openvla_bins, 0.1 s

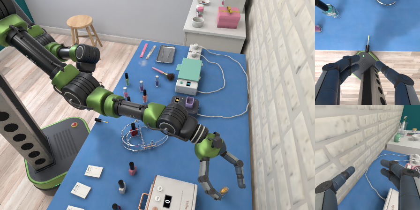R 187 220 560, 35 88 -33, -93 27 -25, 59, tips 0 -38 145, 12 38 147, -12 38 147. L -306 -7 982, 0 67 74, -32 70 -63, 35, tips 0 27 145, 12 -25 147, -12 -25 147. Camera 1609, 0 -67 -74

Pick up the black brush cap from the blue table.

128 133 133 128 128 128 119 128 128 128 128 128 128 128 128 128 128 133 133 128 128 128 71 128 128 128 128 128 128 128 128 128
